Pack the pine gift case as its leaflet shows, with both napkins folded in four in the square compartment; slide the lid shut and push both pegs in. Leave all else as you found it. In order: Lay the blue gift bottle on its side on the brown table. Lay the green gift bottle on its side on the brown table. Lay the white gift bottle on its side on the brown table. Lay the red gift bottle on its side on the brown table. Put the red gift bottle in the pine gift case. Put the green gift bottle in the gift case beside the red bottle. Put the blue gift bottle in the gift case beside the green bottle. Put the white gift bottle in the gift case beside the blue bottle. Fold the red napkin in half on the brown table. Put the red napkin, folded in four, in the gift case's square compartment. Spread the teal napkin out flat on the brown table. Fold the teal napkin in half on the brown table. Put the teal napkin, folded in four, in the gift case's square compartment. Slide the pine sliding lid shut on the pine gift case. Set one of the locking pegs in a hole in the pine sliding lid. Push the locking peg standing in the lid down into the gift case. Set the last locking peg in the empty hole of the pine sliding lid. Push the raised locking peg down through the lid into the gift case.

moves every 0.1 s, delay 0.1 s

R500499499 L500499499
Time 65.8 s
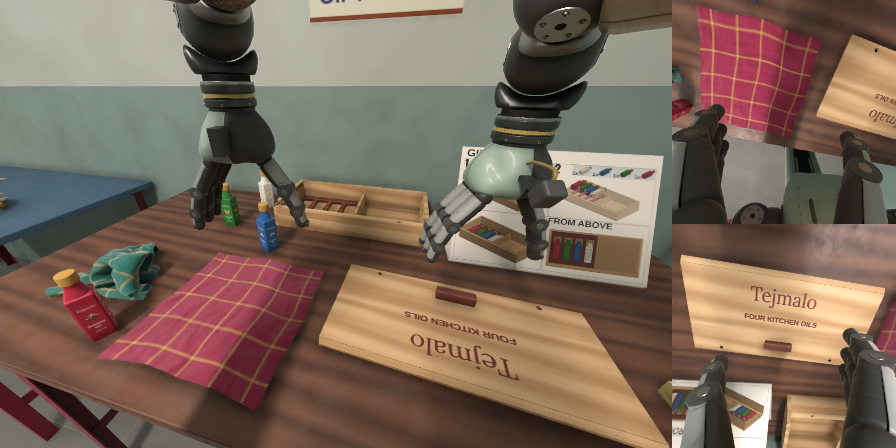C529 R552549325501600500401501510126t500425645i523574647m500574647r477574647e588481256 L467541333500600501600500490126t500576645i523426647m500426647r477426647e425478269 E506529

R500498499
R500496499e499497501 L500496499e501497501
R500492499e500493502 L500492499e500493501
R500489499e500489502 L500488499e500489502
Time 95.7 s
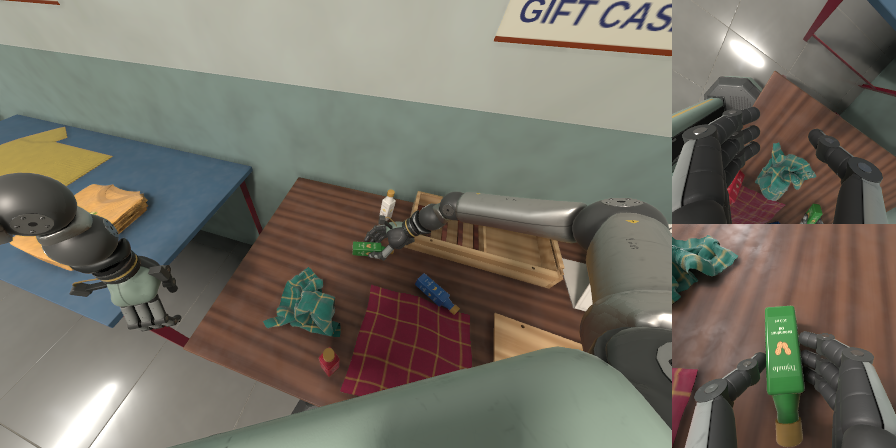C550 R531675370436577505508500600035t500472645i523526647m500526646r477525646e612575312 L407629303499600500479500598056t500538645i523464646m500464646r477464646e363528252 E488550

Rt500498500i500503500m500503500r500503500
R501497499t500493500i500506500m500506500r500507500
R503491499t500489500i500510500m500510500r500510500
R505483499i500509500m500509500r500509500
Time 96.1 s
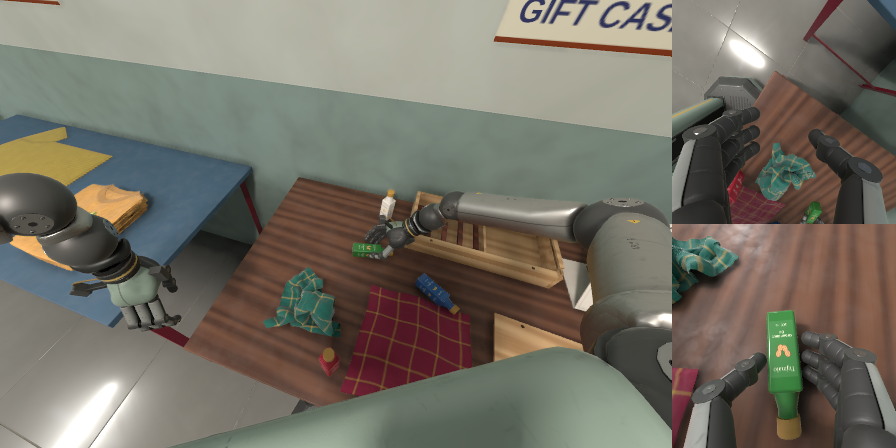C550 R531674370436577505508500600043t500469645i523530647m500530647r477530647e612575312 L407629303499600500479500598056t500538645i523464646m500464646r477464646e363528252 E488550

R507474498500500499500e509485496
R509468499501499498500t500499500i500501500m500501500r500501500e510480496
R507467504505497491500t500497500i500502500m500503500r500503500e504477503
R504470509509494484500t500495500i500504500m500505500r500505500
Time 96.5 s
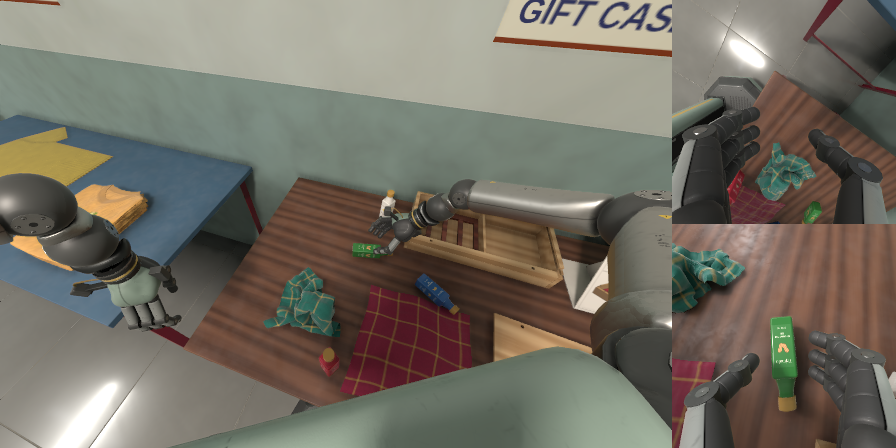C550 R534663371438579506507498600056t500462644i523536647m500536647r477536647e616569310 L407629303499600500479500598056t500538645i523464646m500464646r477464646e363528252 E488550

R500476514511492478500
R497483516513490474500i500503500m500503500r500503500
R496486517513490473500m500501500
R496487517513490473500
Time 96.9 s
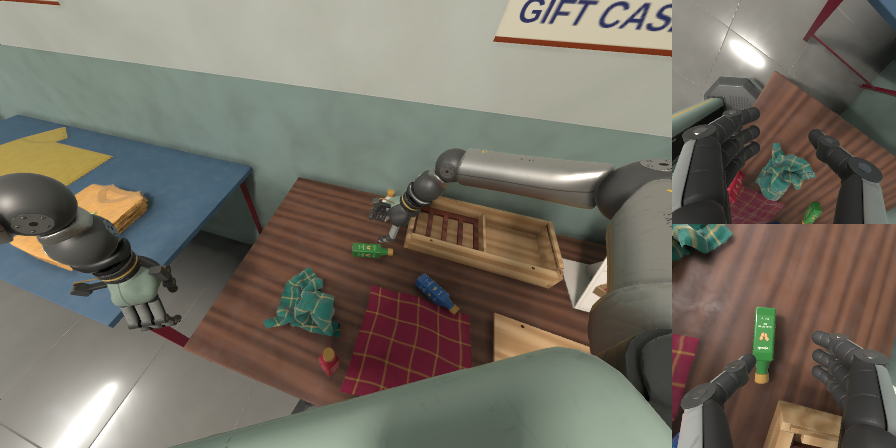C550 R535654378465593515491481598065t500458644i523540647m500541647r477541647e612560316 L407629303499600500479500598056t500538645i523464646m500464646r477464646e363528252 E488550

R496487517512490472500e458480529
R497488517511490472500
R497487518510490471500
R496488518509490470500
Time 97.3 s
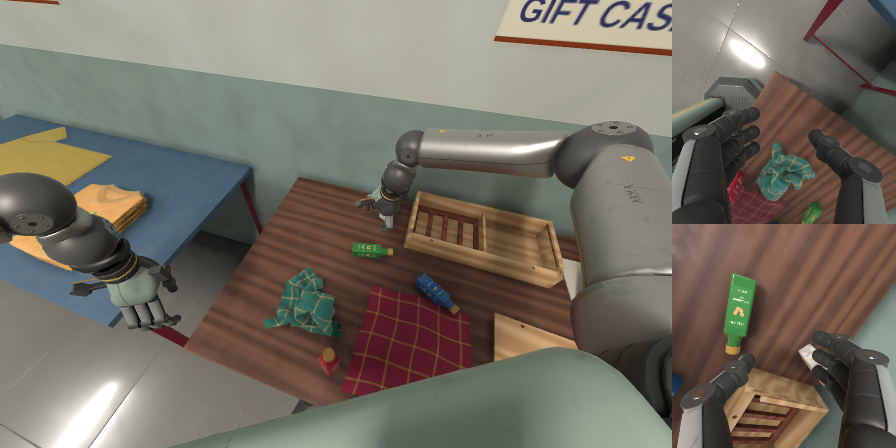C550 R535648386501596529466473590066t500458644i523540647m500541647r477541647e596552327 L407628303499600500479500598056t500538645i523464646m500464646r477464646e363527252 E488550

R496489517508491470500e433488520
R497490517506491470500e425485516
R498490518506491470500e426494510
R499493518506491470500e430508504
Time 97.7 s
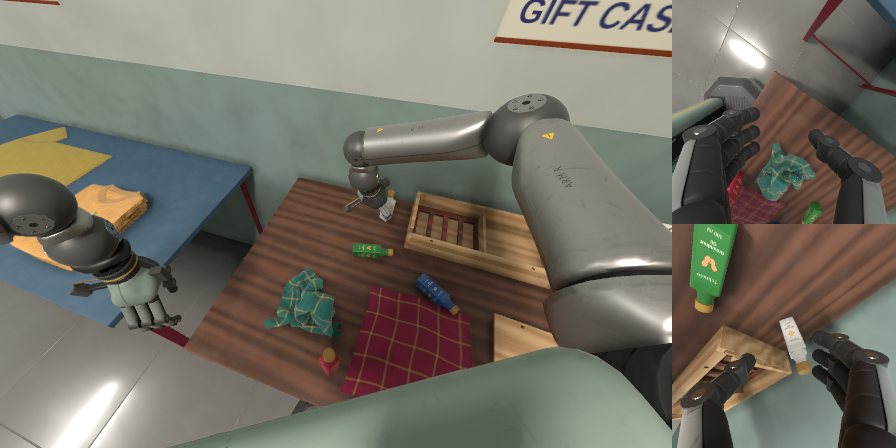C550 R534644393531586541446481582066t500458644i523540647m500541647r477541647e569546335 L407629303499600500479500598056t500538645i523464646m500464646r477464646e363528252 E488550

R502506516505493475500e440519500 L501499499
R505518515504495481500e452529496 Le501499502
R507525510502497489500e473531496
R507526506e490528497
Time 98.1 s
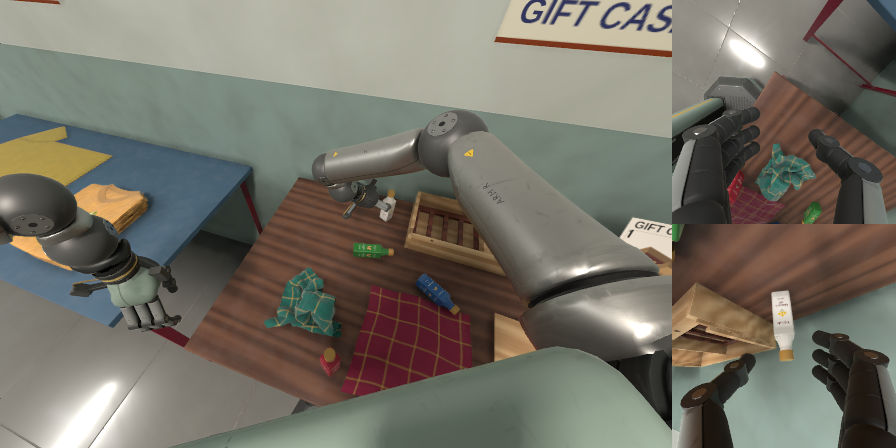C550 R535646402556565552433499574066t500458644i523540647m500541647r477541647e545552335 L407629303500600500479500598056t500538645i523464646m500464646r477464646e364527252 E488550

R505517502
hold
hold
R501499498
